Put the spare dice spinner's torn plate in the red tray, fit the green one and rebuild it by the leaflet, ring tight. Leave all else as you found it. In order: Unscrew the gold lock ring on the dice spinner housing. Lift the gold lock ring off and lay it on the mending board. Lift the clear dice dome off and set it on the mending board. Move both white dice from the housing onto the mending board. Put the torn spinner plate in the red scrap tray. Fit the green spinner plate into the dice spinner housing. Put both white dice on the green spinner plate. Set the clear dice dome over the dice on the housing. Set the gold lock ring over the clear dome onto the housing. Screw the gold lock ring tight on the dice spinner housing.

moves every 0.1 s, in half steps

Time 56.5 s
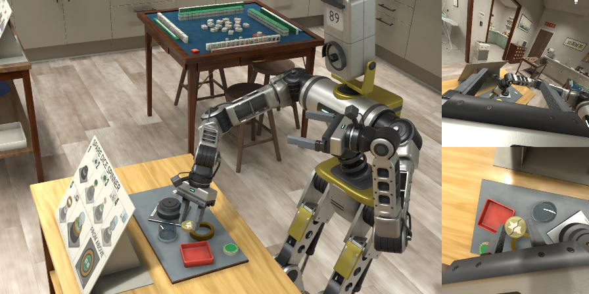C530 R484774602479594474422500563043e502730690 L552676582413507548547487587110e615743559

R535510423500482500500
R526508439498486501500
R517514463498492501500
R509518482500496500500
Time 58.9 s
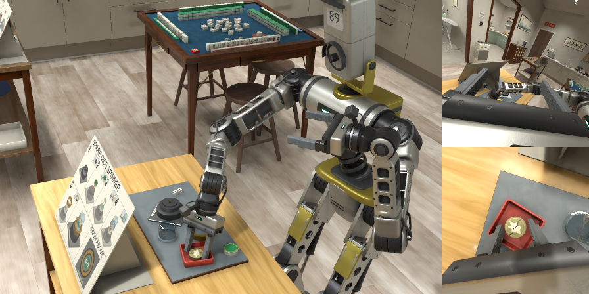C530 R489788591481594472417500555051e510734677 L552676582413507548547487587110e615743559

R500490500
R502476501
R512462503500498500500
R523454507500496500500
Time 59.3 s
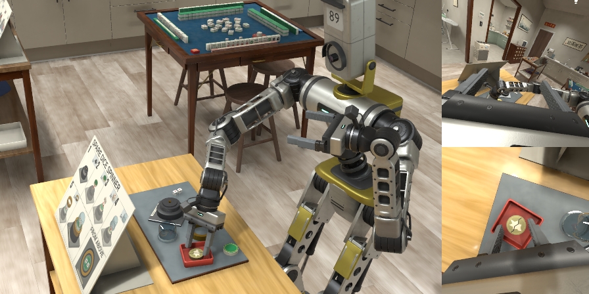C530 R490784591481594472416500555051e508733678 L552676582413507548547487587110e615743559

R542468512500494500500
R559490519500490500500
R574506524500488500500
R578510525500488500500
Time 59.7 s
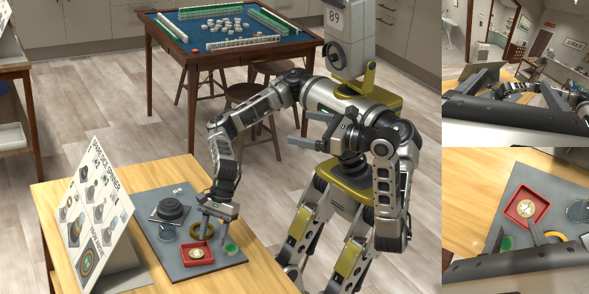C530 R502780595483594470413500549051e507734683 L552676582413507548547487587110e615743559

R569512520501490498500
R552512515501492498500
R533514509
R515518504500498500500
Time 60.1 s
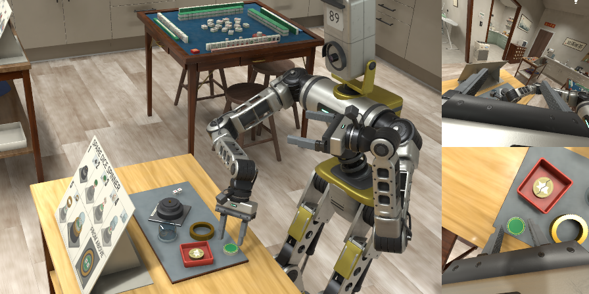C530 R514782598485594469410500544051e507737685 L552676582413507548547487587110e615743559

R504512501
hold
R500500500
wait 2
R498510499500500500511
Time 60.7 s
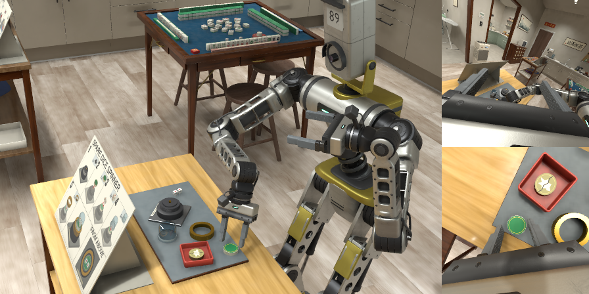C530 R514784598485594469410500543051e507738686 L552676582413507548547487587110e615743559

R498520501
R499526502
R498524499
R498514499
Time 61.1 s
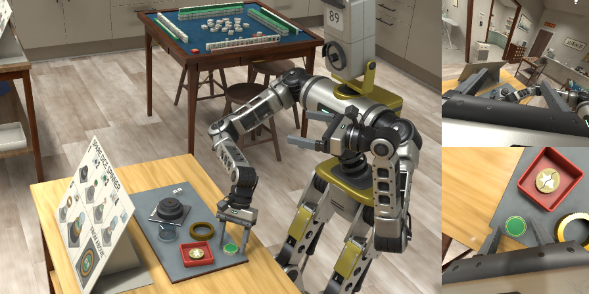C530 R514789599485594469410500543062e508740686 L552676582413507548547487587110e615743559

hold
hold
hold
R500500500502500499476
hold
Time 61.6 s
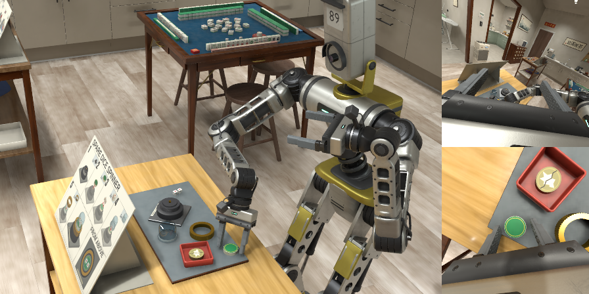C530 R514789599485594470410500543047e508740686 L552676582413507548547487587110e615743559

R501500498500500500500
R500500500
hold
hold
hold
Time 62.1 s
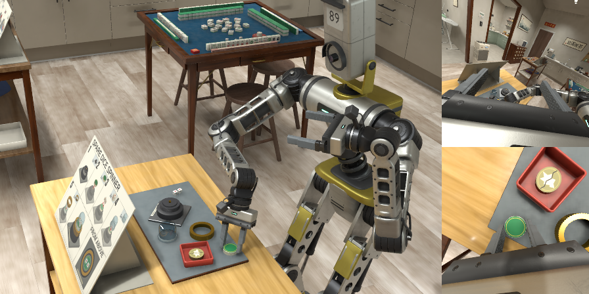C530 R514789599485594470410500543043e508740686 L552676582413507548547487587110e615743559

R500488500
R497476503500502500500
R483462514500506500500
R469456529500510500500
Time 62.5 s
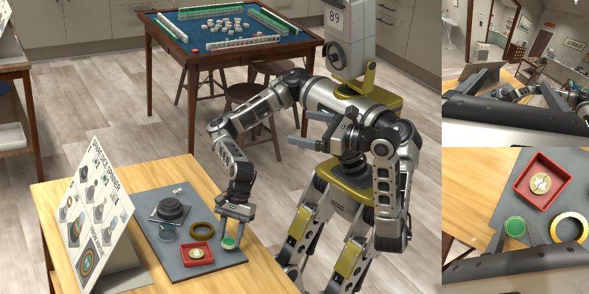C530 R511783601484594470411500546043e507738687 L552676582413507548547487587110e615743559

R452464544500514500500
R438476555500518500500
R430482561500522500500
R429482565500522500500
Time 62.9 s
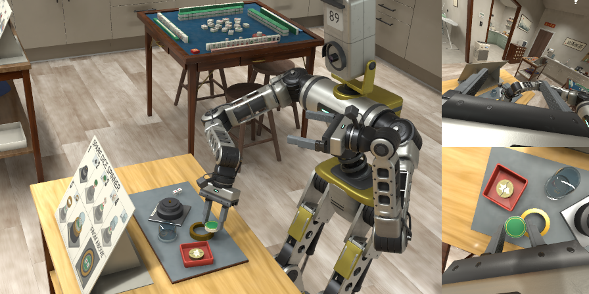C530 R498778613480594472419500559043e502735698 L552676582413507548547487587110e615743559

R429482565500522500500
R429482565502524501500
R427482566502524501500
R427480566500522500500
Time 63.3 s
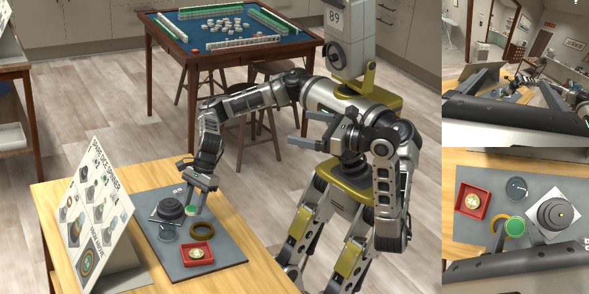C530 R482774628476594476430500572043e499732710 L552677582413507548547487587110e615743559

R429482565500522500500
R432484562500522500500
R443486552500518500500
R457490542500514500500
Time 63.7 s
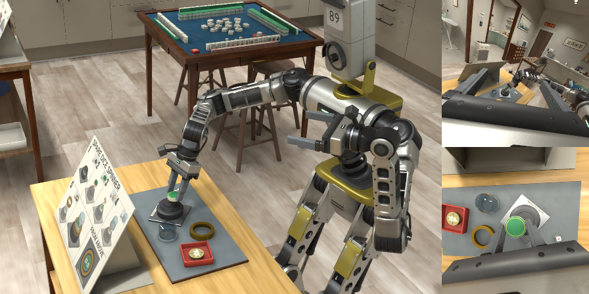C530 R469770640473594480442500581043e499729720 L552676582413507548547487587110e615743559

R472502525502510501500
R486514513
R494512505
hold
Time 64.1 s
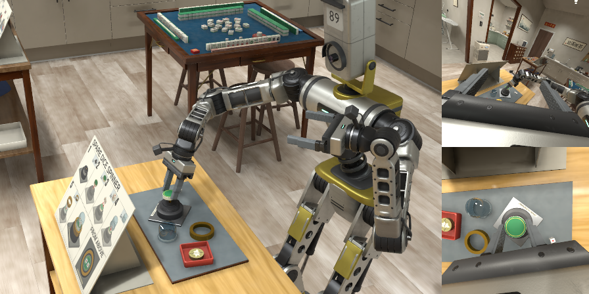C530 R466772643472594481444500583043e499729722 L552676582413507548547487587110e615743559

hold
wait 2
R500508500
R502514501498502499500
R502520501
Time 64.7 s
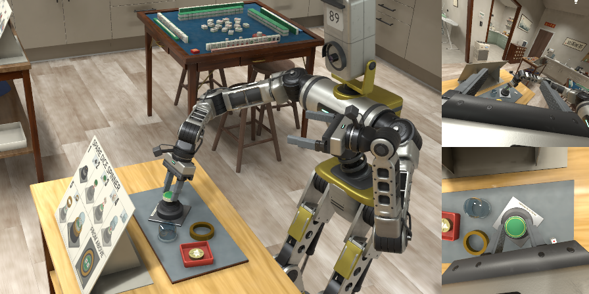C530 R466774643472594481445500583043e499729723 L552676582413507548547487587110e615743559

R500522500
R501518498
R501512498
R500506500
